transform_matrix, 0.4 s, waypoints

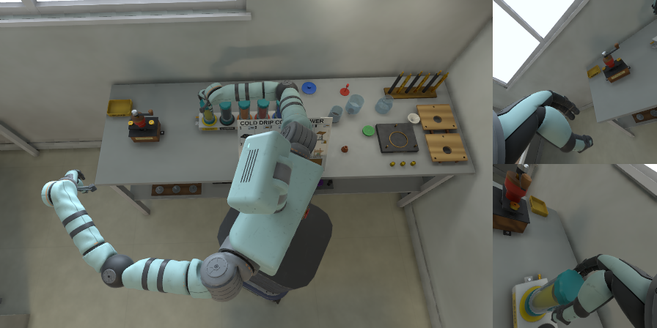R 520 -400 179, 0 0 -100, 90 -45 0, 66, tips 13 0 105, 18 78 105, 3 79 105. L 651 193 359, 0 0 -100, -83 56 0, 40, tips 13 -13 105, 18 -66 105, 4 -65 105. Base. Camera -52 251 1419, 19 -35 -92, -88 -47 -1
right matrix: 0.446 0.895 -0.004 0.520 0.895 -0.446 -0.005 -0.400 -0.006 -0.002 -1.000 0.179; gripper: 0.066; thumb: 0.013 0.000 0.105; index: 0.018 0.078 0.105; middle: 0.003 0.079 0.105
left matrix: -0.558 -0.830 0.001 0.651 -0.830 0.558 0.001 0.193 -0.002 -0.001 -1.000 0.359; gripper: 0.040; thumb: 0.013 -0.013 0.105; index: 0.018 -0.066 0.105; middle: 0.004 -0.065 0.105
base: 0.000 0.000 0.000

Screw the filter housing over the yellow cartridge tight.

right matrix: -0.359 0.933 -0.002 0.519 0.933 0.359 0.001 -0.403 0.002 -0.002 -1.000 0.180; index: 0.018 0.078 0.106
left matrix: -0.558 -0.830 0.002 0.651 -0.830 0.558 0.001 0.193 -0.002 -0.001 -1.000 0.359; index: 0.018 -0.066 0.106
